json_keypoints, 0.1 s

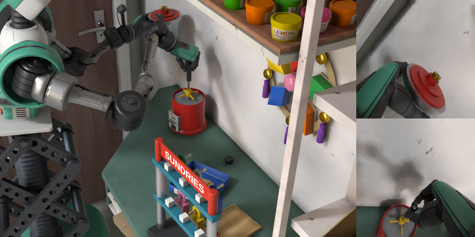R 571 -44 251, 13 20 -97, 96 -25 7, 4, tips 15 32 124, 16 58 126, 7 45 63, -10 43 56, -22 42 51. L 528 133 355, 99 -10 -11, -10 -100 0, 96, tips 13 14 122, 20 -112 120, 3 -110 125, -13 -109 121, -29 -104 102. Base. Camera 72 -1568 1147, 24 79 -57, 96 -29 0
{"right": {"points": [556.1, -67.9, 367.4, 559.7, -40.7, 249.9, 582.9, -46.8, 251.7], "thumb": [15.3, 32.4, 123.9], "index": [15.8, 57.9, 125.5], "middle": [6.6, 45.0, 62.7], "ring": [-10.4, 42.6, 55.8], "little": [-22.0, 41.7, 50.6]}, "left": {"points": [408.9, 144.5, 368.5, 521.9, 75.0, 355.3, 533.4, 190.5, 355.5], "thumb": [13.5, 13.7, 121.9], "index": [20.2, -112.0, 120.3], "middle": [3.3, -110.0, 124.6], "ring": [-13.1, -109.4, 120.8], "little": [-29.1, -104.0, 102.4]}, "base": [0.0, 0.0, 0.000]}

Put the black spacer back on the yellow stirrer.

{"right": {"points": [555.0, -68.5, 340.9, 560.7, -41.9, 223.6, 580.0, -46.9, 225.1], "thumb": [15.6, 45.3, 120.0], "index": [17.8, 44.8, 121.3], "ring": [-10.6, 42.9, 55.8], "little": [-21.5, 41.7, 50.4]}, "left": {"points": [407.7, 144.1, 370.2, 520.7, 75.2, 357.0, 532.2, 189.2, 357.4], "thumb": [12.3, -14.1, 125.8], "index": [20.5, -106.1, 122.4], "middle": [5.4, -95.3, 126.0], "ring": [-12.5, -101.4, 123.1], "little": [-28.4, -102.2, 103.0]}, "base": [-0.1, -0.1, 0.000]}
